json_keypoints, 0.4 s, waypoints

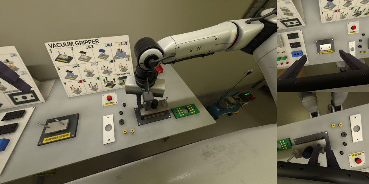R 347 -92 909, 0 0 -100, 38 93 0, 23. L 401 331 1083, 0 0 -100, 0 -100 0, 128. Base. Head -14 51. Camera 144 -18 1286, 61 -15 -78, -24 -97 0
{"right": {"points": [347.4, -92.5, 1029.4, 339.4, -112.0, 909.3, 355.5, -72.5, 909.4]}, "left": {"points": [400.8, 331.3, 1202.9, 400.8, 257.2, 1082.9, 400.7, 405.2, 1082.9]}, "base": [0.0, 0.0, 0.000], "head": [-0.247, 0.890]}

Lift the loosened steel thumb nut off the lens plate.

{"right": {"points": [347.4, -93.2, 1032.9, 352.3, -101.6, 912.9, 342.1, -84.4, 913.0]}, "left": {"points": [400.7, 330.7, 1203.3, 400.7, 256.7, 1083.3, 400.7, 404.7, 1083.3]}, "base": [0.0, -0.1, 0.000], "head": [-0.247, 0.887]}
